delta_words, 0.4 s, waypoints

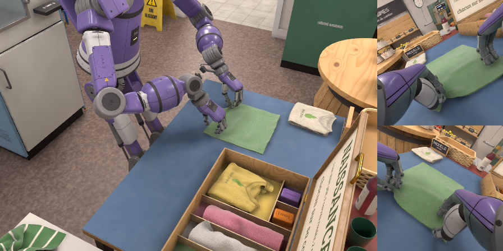R 100 875 991, -5 98 19, 92 12 -37, 30, tips 15 26 124, 21 70 125, 4 71 125, -12 70 122. L 183 882 1129, 0 98 -19, -85 10 52, 0, tips 17 -42 122, 22 -58 125, 5 -57 125, -12 -51 122. Base. Camera 1699, 0 66 75, 100 0 0

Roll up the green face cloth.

R down 6 tipnear 3 tipright 8 open 1t500498500i500500500m500499500r500500500 L down 4 away 1 tipaway 0 close 1t504465479i497524489m500513494r500500500 B500500500
